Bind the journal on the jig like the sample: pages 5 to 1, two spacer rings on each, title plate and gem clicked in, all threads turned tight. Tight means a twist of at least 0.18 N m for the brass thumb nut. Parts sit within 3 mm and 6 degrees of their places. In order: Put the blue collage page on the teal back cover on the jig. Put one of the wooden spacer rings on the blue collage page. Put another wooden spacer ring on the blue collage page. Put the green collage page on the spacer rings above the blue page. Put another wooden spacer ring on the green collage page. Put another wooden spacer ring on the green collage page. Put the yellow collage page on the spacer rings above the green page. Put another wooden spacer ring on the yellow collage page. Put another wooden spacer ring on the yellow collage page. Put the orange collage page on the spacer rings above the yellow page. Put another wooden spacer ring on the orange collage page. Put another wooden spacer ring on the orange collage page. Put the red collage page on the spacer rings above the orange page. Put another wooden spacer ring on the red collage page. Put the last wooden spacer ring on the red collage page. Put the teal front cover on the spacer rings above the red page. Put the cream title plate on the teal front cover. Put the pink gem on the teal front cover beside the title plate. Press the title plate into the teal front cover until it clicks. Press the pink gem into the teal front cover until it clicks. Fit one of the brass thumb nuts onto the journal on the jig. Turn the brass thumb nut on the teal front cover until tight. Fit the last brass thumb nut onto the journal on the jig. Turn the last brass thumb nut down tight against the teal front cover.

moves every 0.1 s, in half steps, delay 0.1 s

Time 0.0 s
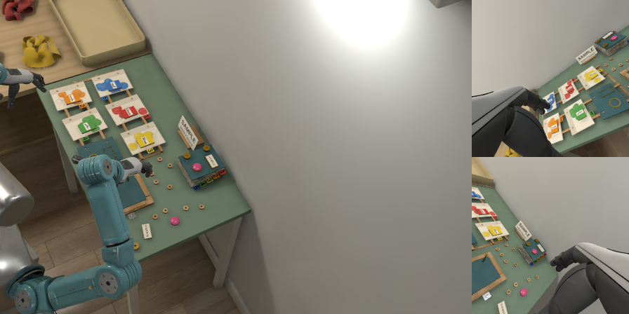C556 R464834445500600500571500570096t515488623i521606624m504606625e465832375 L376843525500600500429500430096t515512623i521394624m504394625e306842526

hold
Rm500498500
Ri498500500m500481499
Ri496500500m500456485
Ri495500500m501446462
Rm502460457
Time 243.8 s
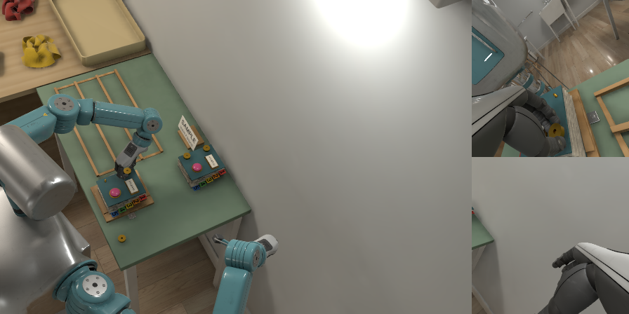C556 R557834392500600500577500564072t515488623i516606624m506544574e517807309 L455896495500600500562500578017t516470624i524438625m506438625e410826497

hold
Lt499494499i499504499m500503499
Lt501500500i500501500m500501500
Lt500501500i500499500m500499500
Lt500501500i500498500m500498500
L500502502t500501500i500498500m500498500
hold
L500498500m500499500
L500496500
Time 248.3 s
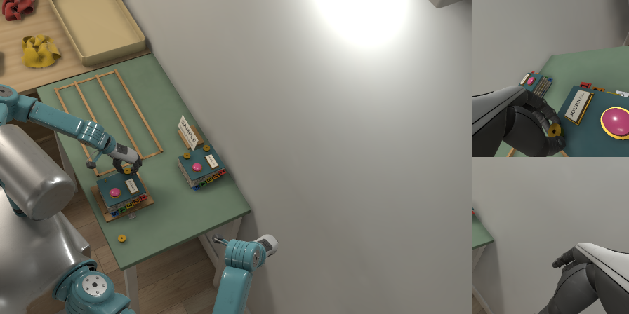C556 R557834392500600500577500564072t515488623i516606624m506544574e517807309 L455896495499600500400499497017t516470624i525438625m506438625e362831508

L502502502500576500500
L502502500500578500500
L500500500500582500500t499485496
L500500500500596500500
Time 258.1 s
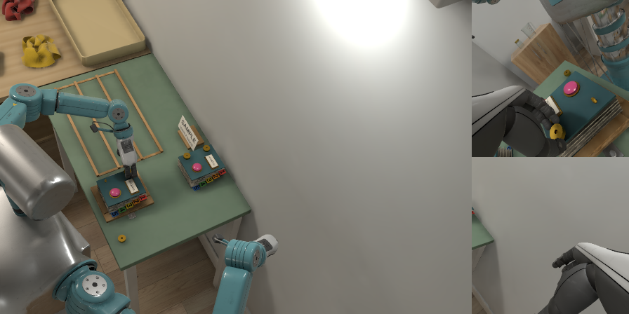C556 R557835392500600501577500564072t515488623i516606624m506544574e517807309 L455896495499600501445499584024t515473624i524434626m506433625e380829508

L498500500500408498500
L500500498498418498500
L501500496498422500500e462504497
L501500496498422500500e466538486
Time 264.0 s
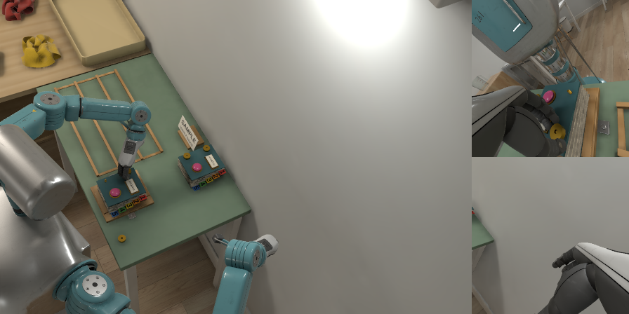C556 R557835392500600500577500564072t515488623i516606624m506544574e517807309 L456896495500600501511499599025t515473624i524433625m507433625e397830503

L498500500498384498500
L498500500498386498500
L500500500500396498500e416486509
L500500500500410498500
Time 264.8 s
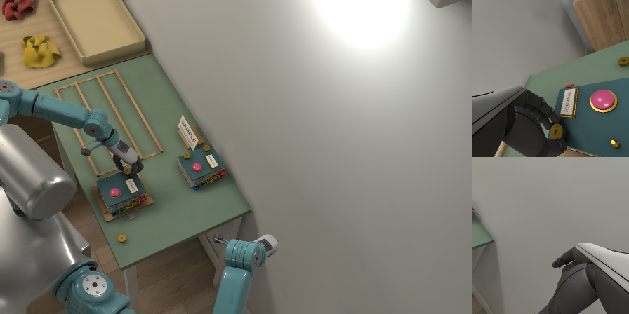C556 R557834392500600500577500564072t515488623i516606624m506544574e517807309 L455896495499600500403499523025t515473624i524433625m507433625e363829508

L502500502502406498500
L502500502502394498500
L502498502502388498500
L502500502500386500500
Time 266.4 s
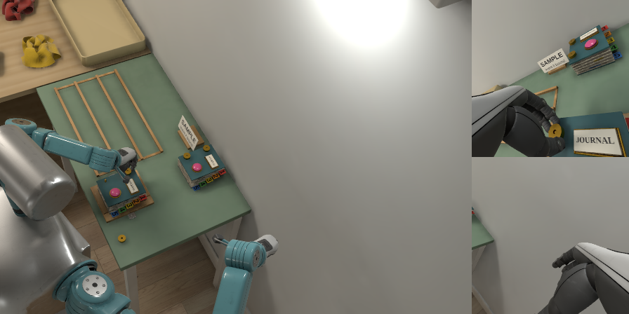C556 R557834392500600501577500564072t515488623i516606624m506544574e517807309 L455897495500600500452500413017t514470624i524438625m506439624e373853496

L502502500500614500500e438434541
L500502500498614500500
L500502498498604500500e484432534
L500502498498592500500e510426534
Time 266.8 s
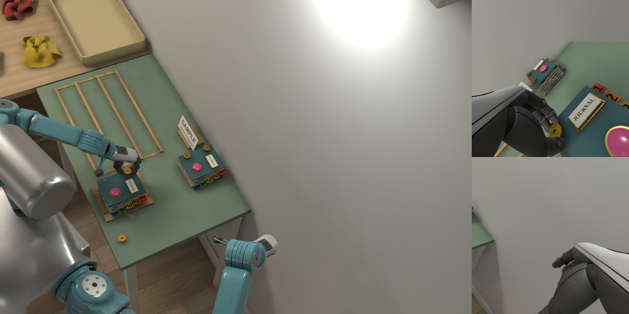C556 R557834392500600500577500564072t515488623i516606624m506544574e517807309 L455897495499600500404499472017t515470624i524438625m506439625e361841503

L500502500498584500500e526432530
L500502502498580500500
L500502502500578500500
L500502500500584500500
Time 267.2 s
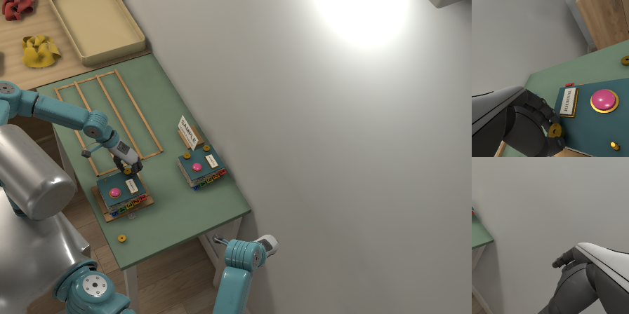C556 R557835392500600500577500564072t515488623i516606624m506544574e517807309 L455897495499600500406499533017t515470624i524438625m506439625e365829509

L500502500500596500500
L500502500498608500500
L500502500500614500500e605504483
L500502498500614502500
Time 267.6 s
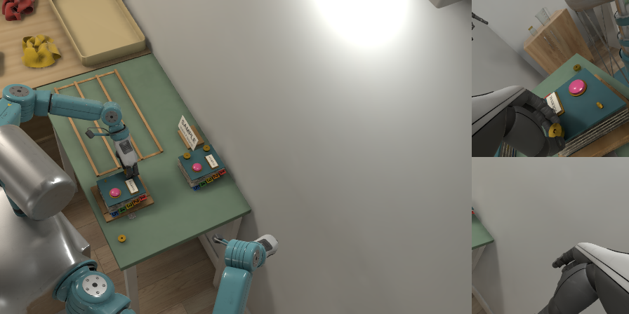C556 R557834392500600500577500564072t515488623i516606624m506544574e517807309 L456897495500600500447500585017t515470624i524437625m506438625e378831508

L500502500502614502500
L498502500500610502500t500485496i498509497e607484463
L498502500502596502500
L500500500502574502500
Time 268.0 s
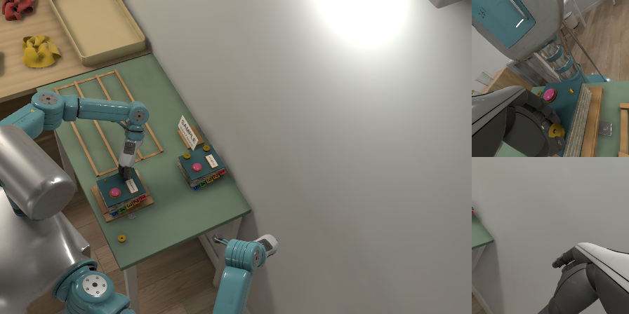C556 R557835392500600500577500564072t515488623i516606624m506544574e517807309 L456897495501600499524500597017t515470624i524437625m506439625e400829502

L500500500502540502500
hold
hold
hold
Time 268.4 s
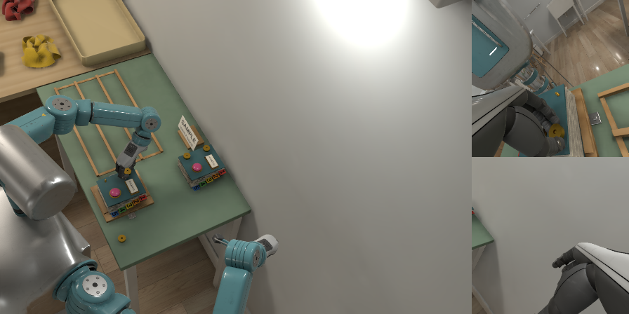C556 R557834392500600500577500564072t515488623i516606624m506544574e517807309 L455897495500600500555500583017t514470624i524438625m506439625e408828498

L500502500500500500500t500490498i499505499m500503499
Lt500498500i500501500m500501500
Lt500501500i500499500m500499500
Lt500501500i500499500m500499500
Lt500502500i500498500m500498500
Li500498500m500498500
Lm500498500
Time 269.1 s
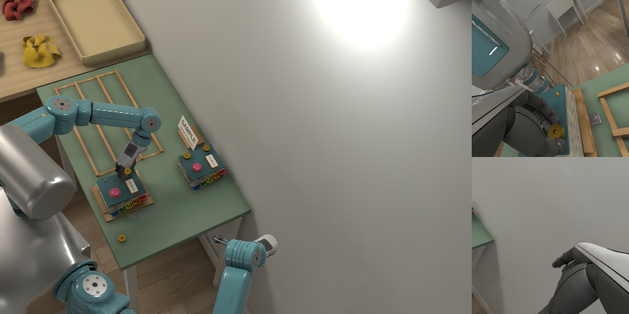C556 R557834392500600500577500564072t515488623i516606624m506544574e517807309 L455897495500600500555500583022t514473625i524435626m506436625e408828498

hold
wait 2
L500498500t500501500
L500496500
L500494502500488500500i500499500m500499500
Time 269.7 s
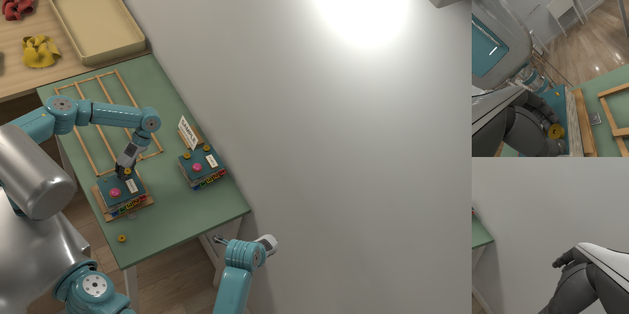C556 R557834392500600500577500564072t515488623i516606624m506544574e517807309 L455897495500600500555500583024t514473625i524434626m506435625e408828498

L500494502500460500500t501500500
L500496502500430500500m500499500e444502529
L500500502500406500500
L500500500500394498500
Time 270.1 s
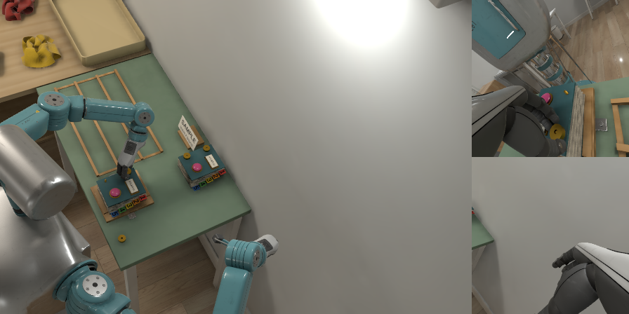C556 R557834392500600501577500564072t515488623i516606624m506544574e517807309 L456896495500600501523499597025t515474625i524433626m506434625e402828501

L498500500500388498500e389502534
L498500500498388498500
L498500500498388498500
L500500500500394498500e414482513
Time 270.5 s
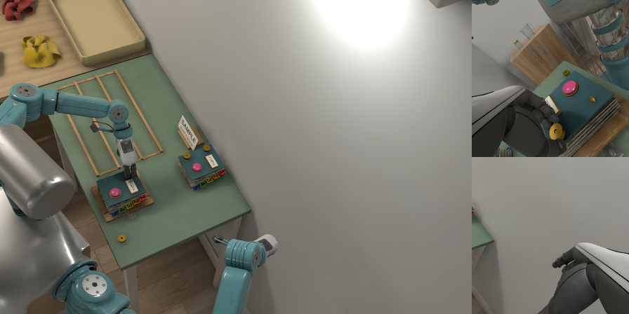C556 R557834392500600501577500564072t515488623i516606624m506544574e517807309 L455896495499600501446499584025t515474625i524433626m506433625e381829508

L500500500500408498500
L500500498498420498500
L501500496498424500500e464504497
L501500496498424500500e467534488
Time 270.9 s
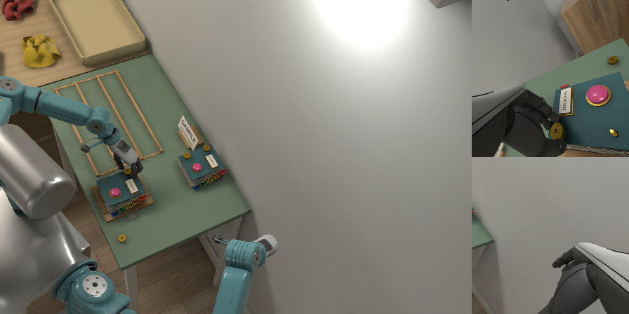C556 R557834392500600500577500564072t515488623i516606624m506544574e517807309 L455896495500600501406499535026t515474625i524433626m506433625e367825510

L500500498498424500500e471558478
L500500500500418500500e481568471
L502500502502406498500
L502498502502394498500
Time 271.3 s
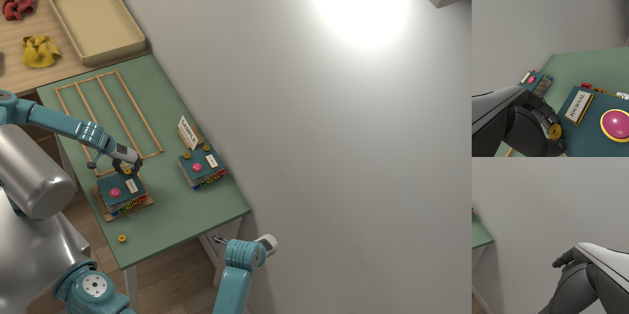C556 R557834392500600500577500564072t515488623i516606624m506544574e517807309 L455896495499600499402499478026t515474625i524433626m506433625e361835506

L502498502502390498500
L502500502502394500500
L502504502500404500500e573546467
L502506500500426500500t500494500i500506500m500504500
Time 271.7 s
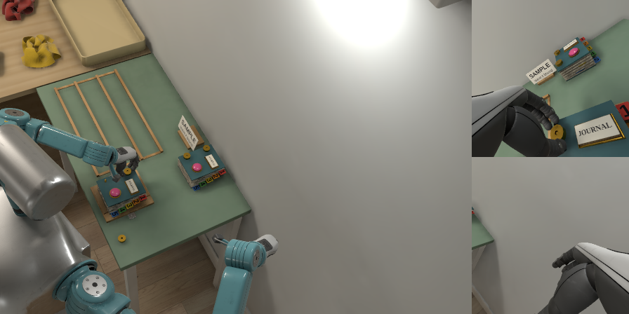C556 R557834392500600500577500564072t515488623i516606624m506544574e517807309 L455896495501600500444500417026t515474625i524433626m506433625e369848499

L500506500502462502500t500499500m500505500
L500506500i500506500m500505500
Li500507500m500505500
Lt501492498i499503499m500501499
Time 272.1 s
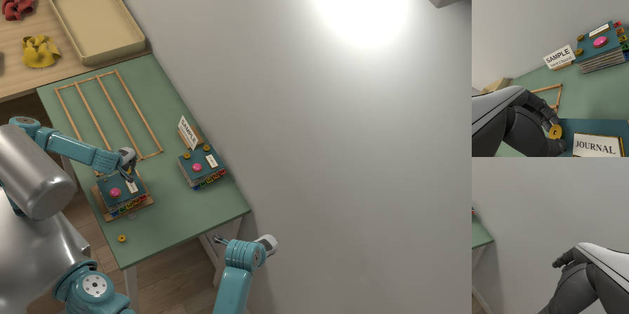C556 R557834392500600500577500564072t515488623i516606624m506544574e517807309 L456897495500600500467500406021t515474625i524439626m506438626e377853495

L500502500500500500500t501485496i499504498m500503498
L500502500500512500500t502480495i498506497m500505497
L500500500500540500500
L500500502500572500500t501483495i499507497m500506497
L500502502500596500500i499508497e431448538
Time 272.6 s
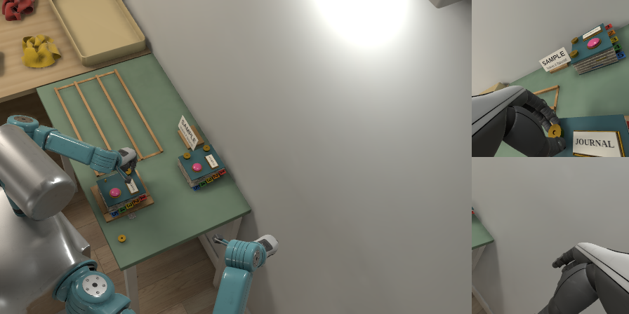C556 R557835392500600500577500564072t515488623i516606624m506544574e517807309 L456897495500600500456500410017t515471624i524439626m506438625e375851497

L500502502500608500500
L500502500500610500500
L500500500498606500500e474436529
L500500500498594500500
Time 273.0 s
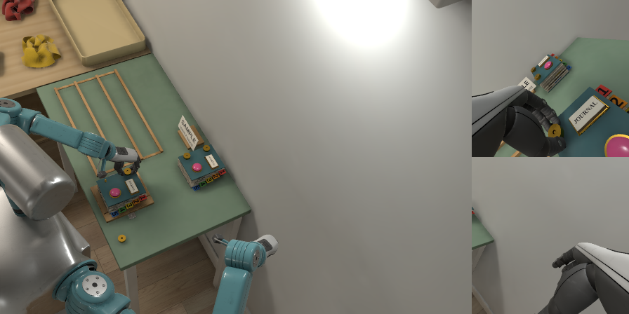C556 R557834392500600501577500564072t515488623i516606624m506544574e517807309 L456897495499600500407500462017t515471624i524439625m507438624e362840504

L500500502498584500500
L500500502500580498500
L500502502500580498500
L502502502500580500500
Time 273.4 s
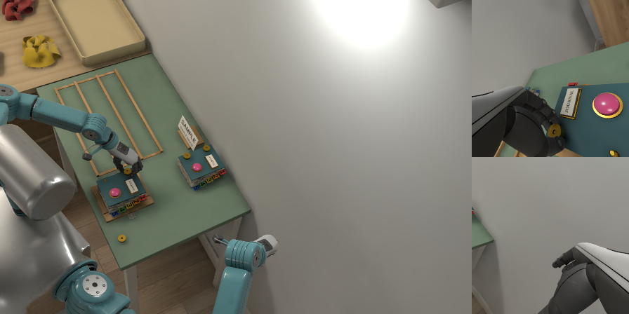C556 R557834392500600500577500564072t515488623i516606624m506544574e517807309 L455897495499600500403499525017t515470624i524439625m507437625e364831508

L502500502500588500500
L502500502500600500500
L502500500498610500500e596504488
L502500500500614500500
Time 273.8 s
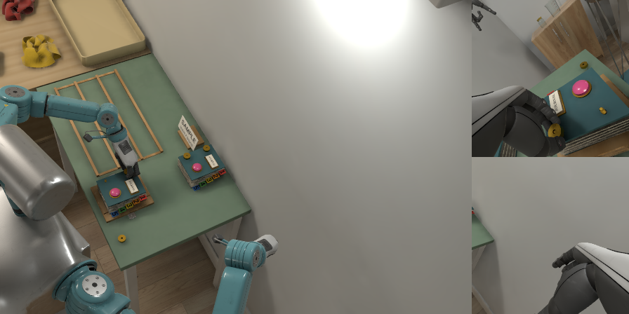C556 R557834392500600500577500564072t515488623i516606624m506544574e517807309 L455897495500600501437499578017t516470624i524439625m507437625e374832507

L502500500500614500500
L500500500500614502500e615486466
L500500500502606502500
L500500500502594502500
